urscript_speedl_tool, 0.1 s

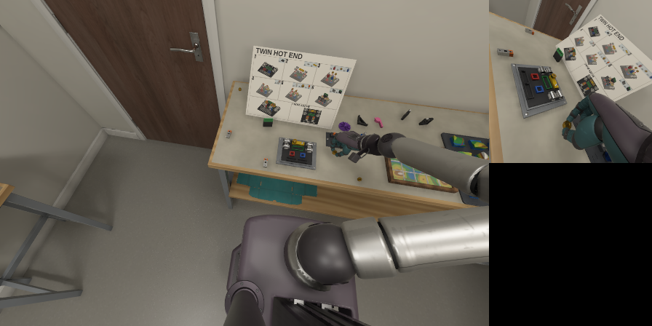R 373 715 430, -1 100 3, -46 -4 88, 3, tips 15 35 124, 15 61 125, 7 45 63, -10 42 56, -22 42 51. Base. Camera 791, 0 88 47, 100 0 0

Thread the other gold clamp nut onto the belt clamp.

speedl(in_tool([0.111, 0.203, -0.018, 0.00, 0.00, 0.00]), a=5)
rq_move(255)
set_thumb([0.000, 0.000, 0.000])
set_index([0.000, 0.000, 0.000])
set_middle([0.000, 0.000, 0.000])
set_ring([0.000, 0.000, 0.000])
set_little([0.000, 0.000, 0.000])
set_base([0.000, 0.000, 0.00])
